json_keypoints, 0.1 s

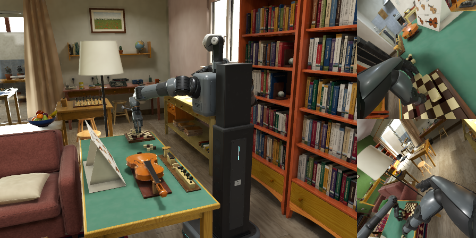R 519 -130 461, -11 94 -32, 95 0 -30, 96, tips 17 -13 122, 29 106 124, 6 107 125, -18 107 121. L 550 365 84, 0 -1 -100, 100 -8 0, 57, tips 16 -10 123, 27 -83 125, 6 -83 125, -13 -42 57. Camera -1361 962 661, 87 -43 -25, -45 -89 -2
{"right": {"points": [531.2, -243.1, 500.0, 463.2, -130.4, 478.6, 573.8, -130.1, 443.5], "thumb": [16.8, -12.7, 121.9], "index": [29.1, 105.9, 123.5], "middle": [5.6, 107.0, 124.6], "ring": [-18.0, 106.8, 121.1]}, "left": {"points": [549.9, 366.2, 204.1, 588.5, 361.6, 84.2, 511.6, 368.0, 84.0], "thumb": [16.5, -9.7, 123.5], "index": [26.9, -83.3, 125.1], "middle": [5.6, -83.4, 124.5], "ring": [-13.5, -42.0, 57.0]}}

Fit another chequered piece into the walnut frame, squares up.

{"right": {"points": [531.2, -242.8, 500.3, 463.2, -130.2, 478.9, 573.8, -129.9, 443.8]}, "left": {"points": [548.7, 364.7, 197.9, 579.9, 360.6, 78.1, 518.1, 367.9, 77.8], "thumb": [17.6, -25.6, 121.9], "index": [25.9, -75.0, 124.8], "middle": [5.6, -75.3, 123.4], "ring": [-13.2, -41.2, 57.6]}}
